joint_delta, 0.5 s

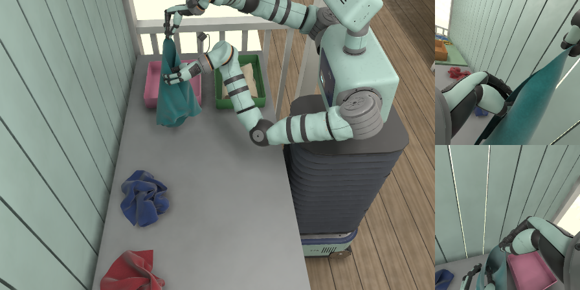R joints 108 35 -49 75 91 -122 144, 628 -40 470, 39 37 -84, 76 -65 6, 0, tips 9 36 104, 16 36 103, 3 41 106. L joints 69 -1 -26 86 6 -116 164, 644 -6 346, 88 -33 -34, -35 -94 0, 12, tips 13 -27 104, 18 -52 105, 4 -53 105. Torso joints 238. Base. Camera 483 920 1067, 0 -65 -76, -100 2 -2

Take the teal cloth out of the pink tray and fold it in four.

Rt505512496i500495498m501496498 L450495480518474510509501t500501500i500499500m500501500 B500500500
